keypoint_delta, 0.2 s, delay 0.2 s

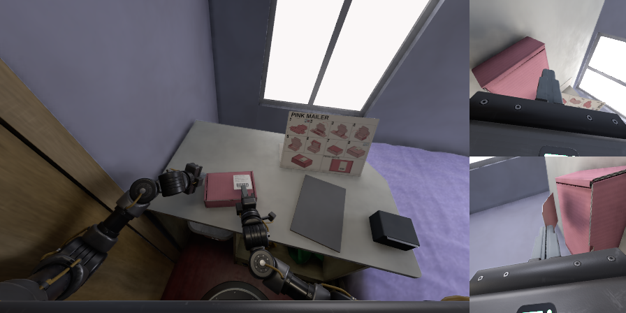R 37 643 385, -14 20 97, 1 98 -20, 0. L -138 636 449, 32 69 64, 31 -72 62, 0. Base. Head 0 49. Camera 779, 0 75 66, 100 0 0

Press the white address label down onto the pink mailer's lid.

R465517516495505498495496500 L533512513501497502498503496 B500500500 E501500
